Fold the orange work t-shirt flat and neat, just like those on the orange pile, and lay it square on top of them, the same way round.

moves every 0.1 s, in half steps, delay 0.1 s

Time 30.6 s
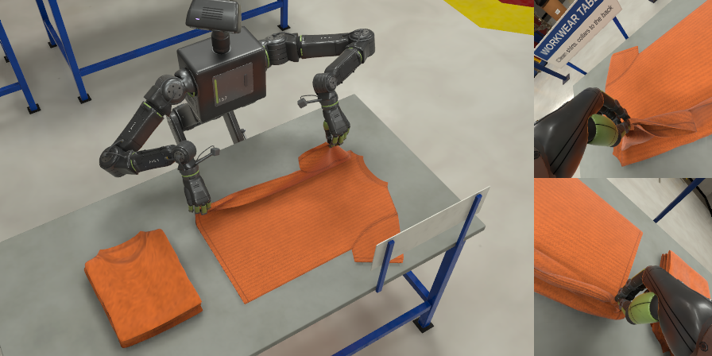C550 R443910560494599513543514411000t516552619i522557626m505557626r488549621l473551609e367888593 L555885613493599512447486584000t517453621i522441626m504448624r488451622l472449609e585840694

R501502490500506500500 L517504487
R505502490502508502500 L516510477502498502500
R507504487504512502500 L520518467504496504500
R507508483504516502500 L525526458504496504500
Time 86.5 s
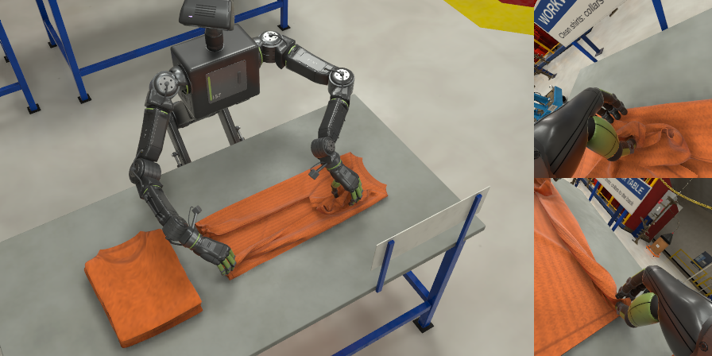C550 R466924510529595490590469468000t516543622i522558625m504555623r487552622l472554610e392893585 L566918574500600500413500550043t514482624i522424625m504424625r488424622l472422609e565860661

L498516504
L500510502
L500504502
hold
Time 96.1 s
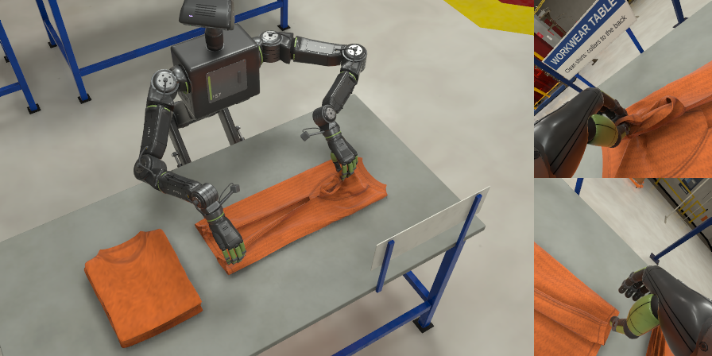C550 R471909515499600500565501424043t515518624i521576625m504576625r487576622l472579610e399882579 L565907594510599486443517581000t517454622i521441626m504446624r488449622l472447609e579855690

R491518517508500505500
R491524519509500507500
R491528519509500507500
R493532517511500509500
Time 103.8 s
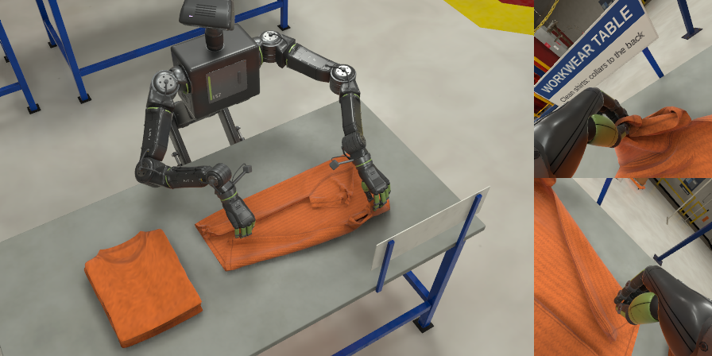C550 R481910536500600500565500424000t514543623i522552626m504550626r487551621l472553609e399888582 L589901557514597480446525580000t517454622i521441626m504446624r488449622l472447609e567855664

L468492552
L468500552502504502500
L468510552502504502500
L468518552500504500500
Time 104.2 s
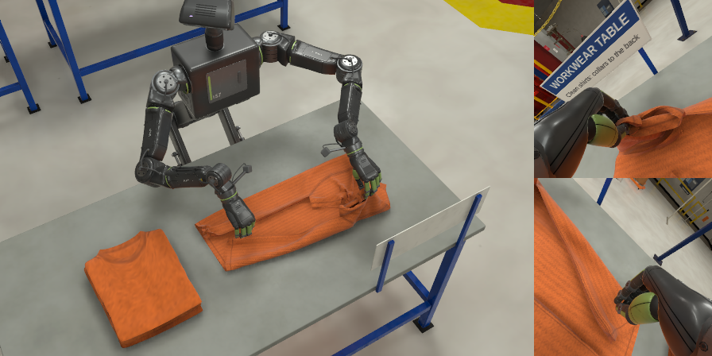C550 R481910536500600500565500424000t514543623i522552626m504550626r487551621l472553609e399888582 L582900568513597479448525582000t517454622i521441626m504446624r488449622l472447609e573854675

L471526548500504500500
L475528542
L478526534502504500500
L484524525
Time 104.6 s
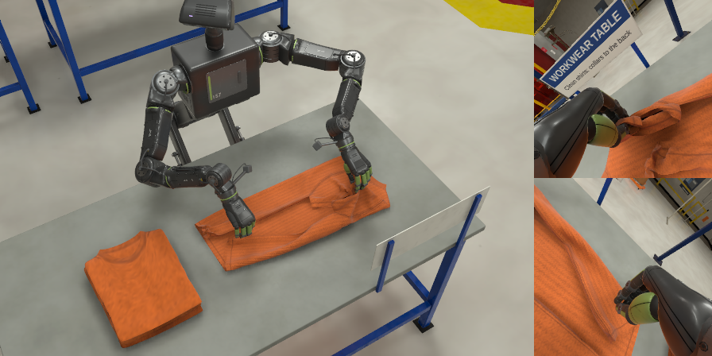C550 R481910536500600500565500424000t514543623i522552626m504550626r487551621l472553609e399888582 L575906580513597479450525583000t517454622i521441626m504446624r488449622l472447609e577857685

L489518515500502502500
L495510508
L496502504
R498498502
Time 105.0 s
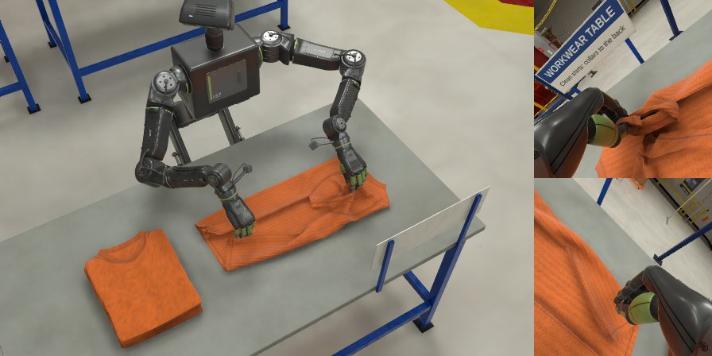C550 R481910536500600500565500424000t514543623i522552626m504550626r487551621l472553609e399888582 L573910582512597479451524584000t517454622i521441626m504446624r488449622l472447609e577858686

L498498502
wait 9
R496498500500498500500t501502499i500498499r500501500 L498498504
R492498501500494500500t501498500i500501500m500502500r500503501l500503500 L496500506498502498500
R486500499500488500500t500492501i501507501m500507500r500508501l500506500e484492497 L495504508
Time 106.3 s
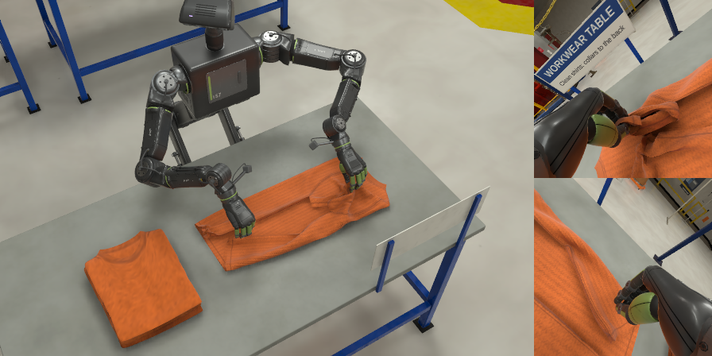C550 R481910536500600500565500424000t514543623i522552626m504550626r487551621l472553609e399888582 L573910582512597479451524584000t517454622i521441626m504446624r488449622l472447609e577858686

R482502499500480502500t500491501i500507501m500508500r500507500l500506500 L493506511496502498500
R476504498500474502500t500489500i500510500m500510500r500509500l500509500 L493510515496502498500
R474506498502470502500t501494500i499505499m500505500r500505500l500506500 L493512517496504496500
R474508496502470502500t501493500i499507499m500507500r500507500l501508500 L493514517494504496500e503506516
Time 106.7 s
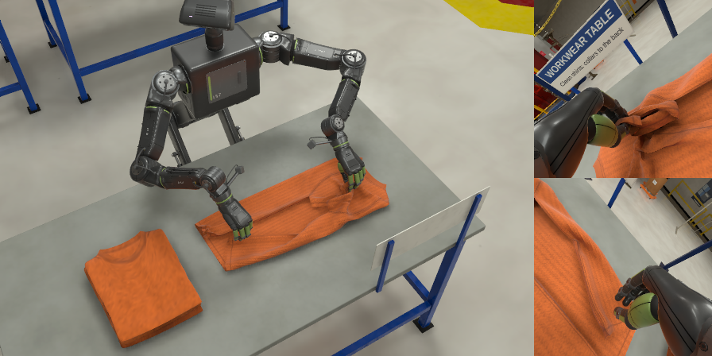C550 R477911535499600500575501434011t514534624i522560626m504559625r487559622l472561609e394887582 L571912584513596476453527584000t517454622i521441626m504446624r488449622l472447609e578860689

R478510498500468502500t500495500i500505500r500505500 L491514515494504496500
R480514497500468502500t500494500i500506500m501506500r500506500l500506500 L493516513494504498500
R482516499502468504500t500495501i500505500m501506500r500505500l500505500 L493518513494504498500
R486516499502470504500t500495501i500504500m500505500r500505500l500505500 L495516510494504496500
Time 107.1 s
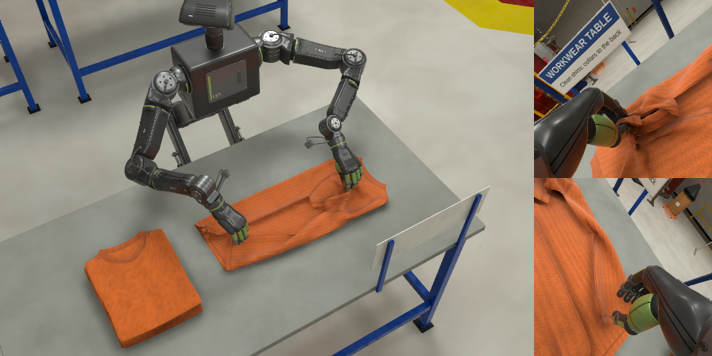C550 R472914534497600501589503454025t515527624i521567626m504566625r487567622l473569609e390886582 L570915587514595472456532584000t517454622i521440626m504446624r488449622l472447609e579862692

R488518499500470502500t500495500i500505500m500505500r500505500l500505500 L495516510494504496500
R490518501500472502500m500504500r500505500l500505500 L495514508
R494514502500478502500r500503500l500503500 L496510506496502498500
R496508502500486502500t501499500 L496506504
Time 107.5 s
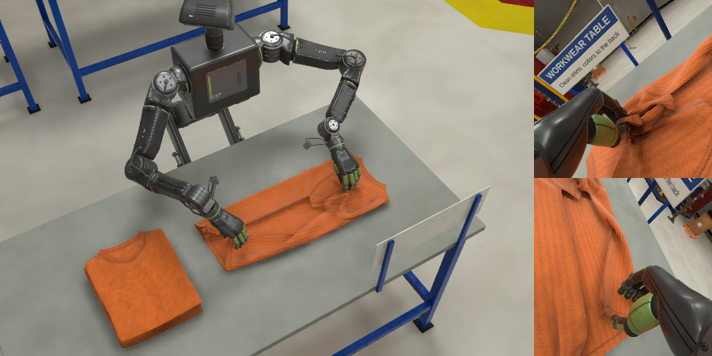C550 R469918534494600501597506478038t514520624i521573625m504573625r487574622l472576609e391886582 L569920589516593467459536584000t517454622i521440626m504446624r488449622l472447609e579866695

R498504500500492502500 L498504504
R498502500
hold
hold
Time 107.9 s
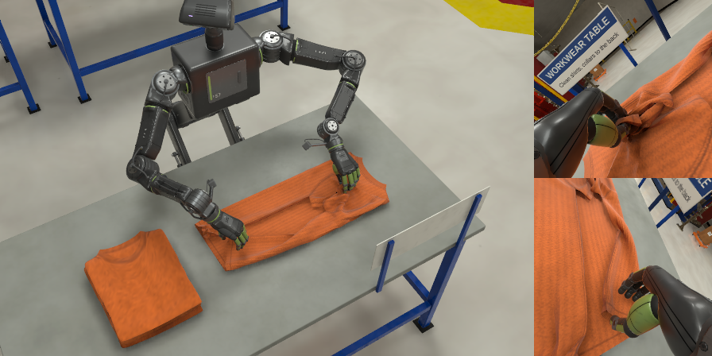C550 R468920534493600501598507483039t515520624i521574625m504574625r487575622l473577609e392886582 L569921589516593466460537584000t517454622i521440626m504446624r488449622l472447609e579866696

hold
R498500502500500498500
R498504500500500496500
R496508500500498494500
R494512498499498492500
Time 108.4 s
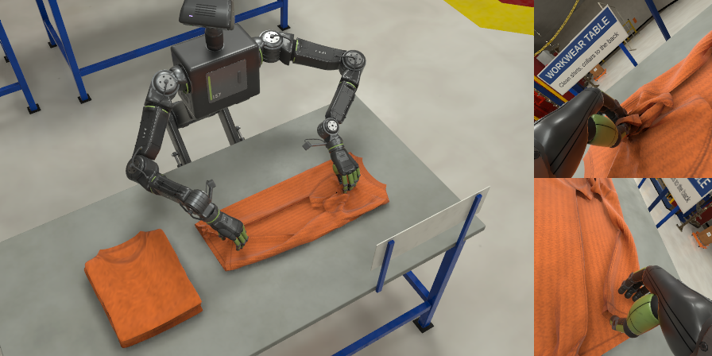C550 R468921533495600501598505483039t515520624i521574625m504574625r487575622l473577609e391887582 L569921589516593466460537584000t517454622i521440626m504446624r488449622l472447609e579866696

R494518498497498492500
R496518500497498492500
R498518502499498492500
R498516500499498492500
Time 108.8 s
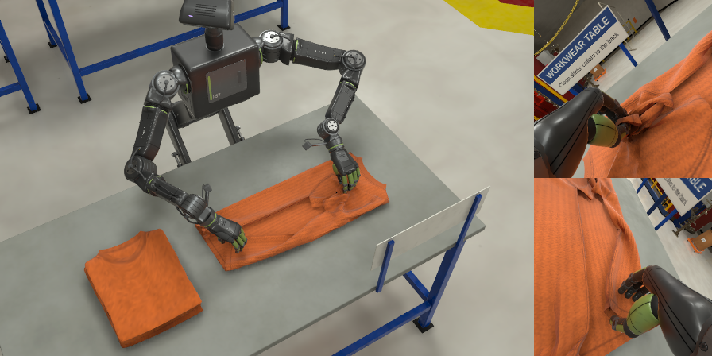C550 R467925533501600500599499485039t515520624i521574625m504574625r487575622l473577609e389890584 L569921589516593466460537584000t517454622i521440626m504446624r488449622l472447609e579866696

R498512502500498494500
R498506502500498496500
hold
hold
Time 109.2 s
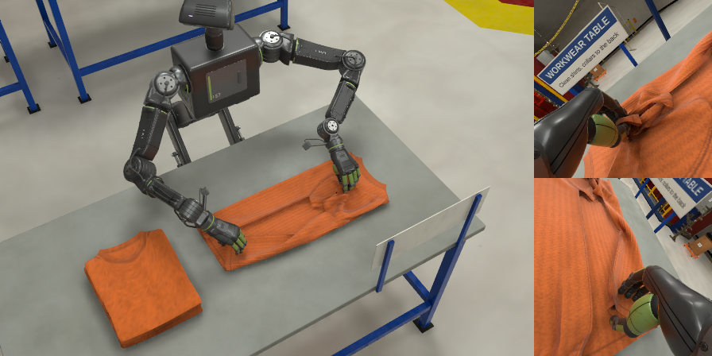C550 R467928533505600500599495486039t515520624i521574625m504574625r487575622l473577609e388891585 L569921589516593466460537584000t517454622i521440626m504446624r488449622l472447609e579866696

hold
R500500502
hold
R498500502
hold
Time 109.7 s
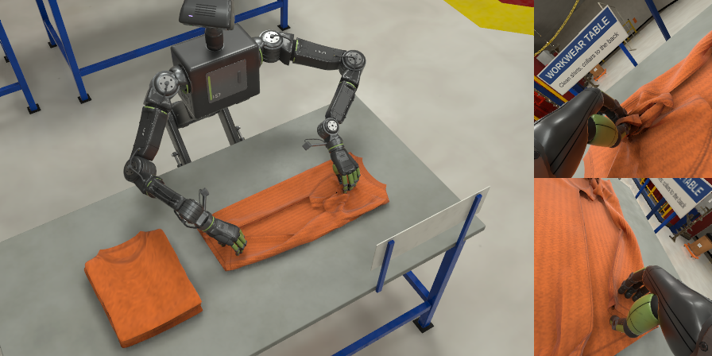C550 R467928533505600500599495486039t515520624i521574625m504574625r487575622l473577609e388891585 L569921589516593466460537584000t517454622i521440626m504446624r488449622l472447609e579866696

hold
R500498502t500501500r500495500l500496500
Rt500508499i499496499m500498499r500494500l500494500
Rt501515497i499492499m500496499
Rt501517496i500491498m500495499r500497500l500497500
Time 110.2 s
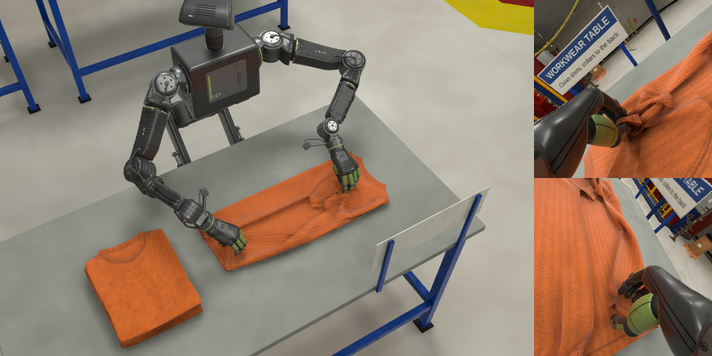C550 R467928533505600500599495486033t515524624i521572625m504573625r487570622l472572609e388892585 L569921589516593466460537584000t517454622i521440626m504446624r488449622l472447609e579866696

Rt501514496i500492498m500494499r500497500l500497500
Rt500508498i500494499r500496500l500496500
R500498500t500505499i500495500m500496500r500496500l500496500
Rt500503500m500497500l500497500
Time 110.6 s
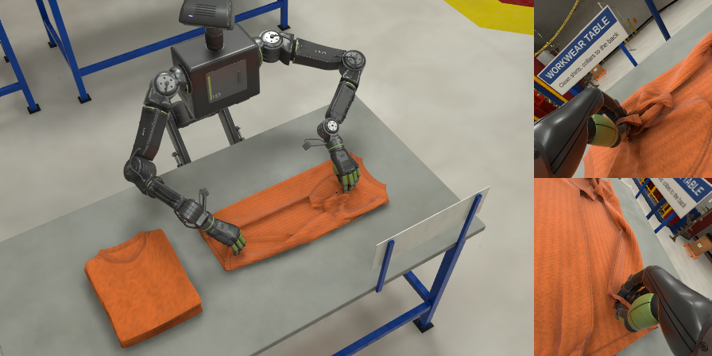C550 R468928533505600500599495486009t516540620i521561623m504566624r487565622l472567609e388892585 L569921589516593466460537584000t517454622i521440626m504446624r488449622l472447609e579866696

R500498502t500500501m500497500r500497500l500497500
Rt500498501r500497500l500496500
R500498502t500497502i500500501r500496500
Rt500499501m500499500
Rt500506498i500496499m500497500l500498500
R500498502t501510497i500494498m500495500r500498500
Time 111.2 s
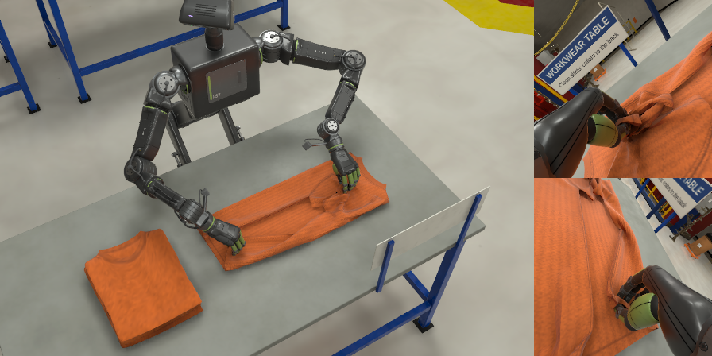C550 R468928533505600500599495486008t516539622i521560624m504563624r487560622l472562609e388892585 L569921589516593466460537584000t517454622i521440626m504446624r488449622l472447609e579866696

Rt501510496i500493498m500495499l500498500
R500496502t501509497r500498500l500498500
Ri499493498m500497499r500498500l500498500
R500498502t501509497
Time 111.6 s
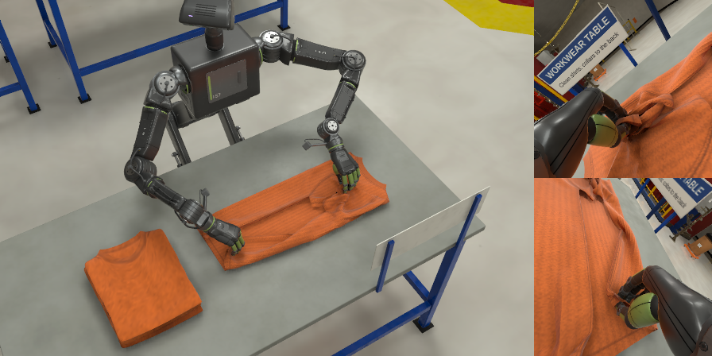C550 R468928533505600500599495486000t516543621i521558624m504559624r487558622l472560609e388892585 L569921589516593466460537584000t517454622i521440626m504446624r488449622l472447609e579866696

Rt501510496i499492497m500496499r500498500l501498500
hold
R500498502m500496499
Ri500491497
R502498500m500496499r500499500
Rt502511496l500499500
hold
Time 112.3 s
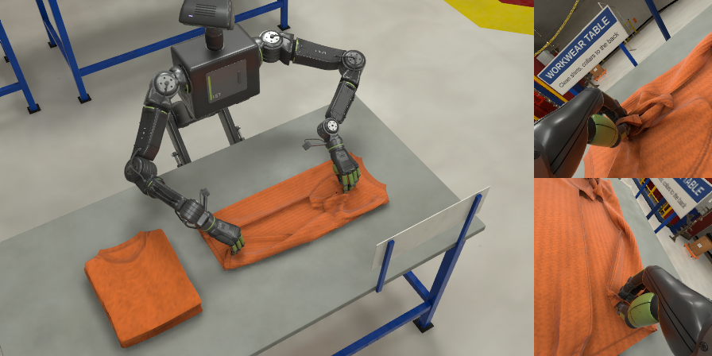C550 R468928533505600500599495486000t516544621i521558624m504559624r487555622l473557609e389892585 L569921589516593466460537584000t517454622i521440626m504446624r488449622l472447609e579866696

R498498502i500491497m500496498
Ri500490497r500499500l500499500
Rt501511495m501495498
Rt501512495
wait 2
R498494502498500498500r500499500l500499500
R498488500
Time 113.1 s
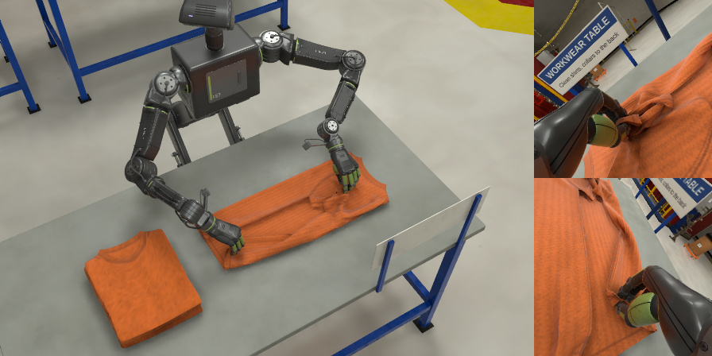C550 R468928533505600500599495486000t517544622i522558625m504558624r487554622l473556609e389892585 L569921589516593466460537584000t517454622i521440626m504446624r488449622l472447609e579866696

R498480496496502498500
R497474492496502498500
R497466486494502498500i499489497
R499462480492502497500
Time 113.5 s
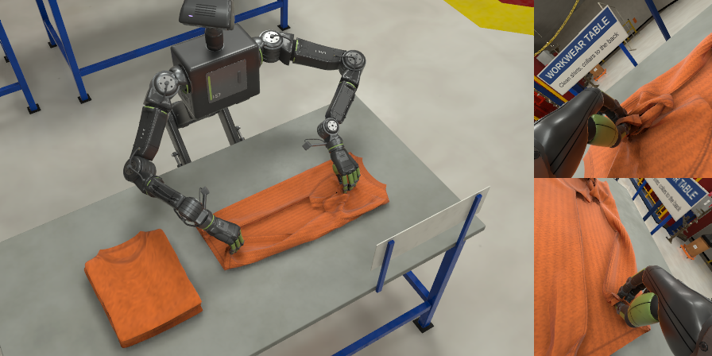C550 R468925532506600497599493486000t517544621i522558625m505557624r487553622l473555609e388891585 L569921589516593466460537584000t517454622i521440626m504446624r488449622l472447609e579866696

R502460472492502497500t501513495i498489496m500496499
R503464464492502497500r500499500l500499500
R505466458490502495500m500496499
R507472455490504495500t502514494i500488495m500495498
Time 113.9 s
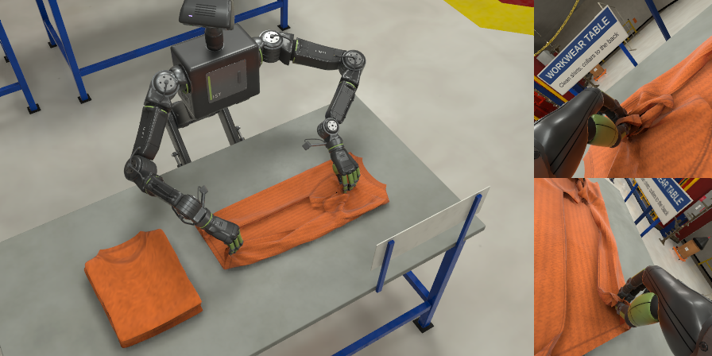C550 R469917525509599491598490485000t516544622i521557625m504556624r487553622l473555609e390887583 L569921589516593466460537584000t517454622i521440626m504446624r488449622l472447609e579866696

R509478453490504495500
R511482451490502497500i499488496
R510488449490502497500
R512492449490504495500r500499500
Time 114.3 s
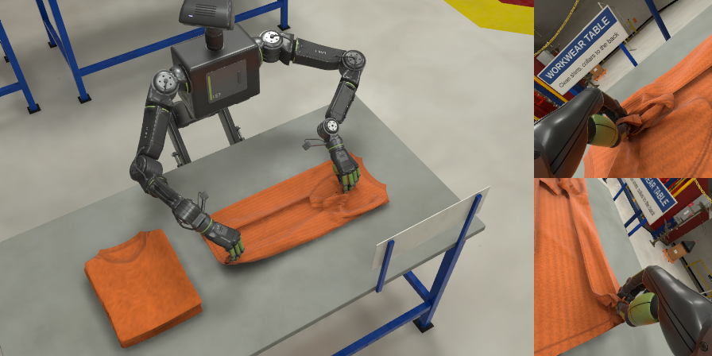C550 R471912512512598483598485484000t516544622i521558626m504555624r487552622l473554609e399883579 L569921589516593466460537584000t517454622i521440626m504446624r488449622l472447609e579866696

R511498455490504495500l500499500
R511502461490502497500
R510504467492502499500
R506502475494502498500
